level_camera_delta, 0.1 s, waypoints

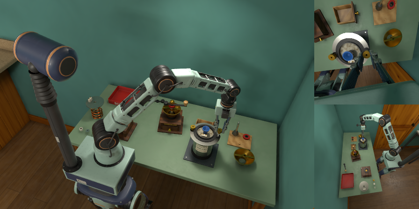R 342 1036 923, -1 100 0, 97 1 -23, 24. Base. Camera 1274, 0 68 73, 100 -1 0

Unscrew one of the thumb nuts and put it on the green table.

R520490460500521500493 B500499500
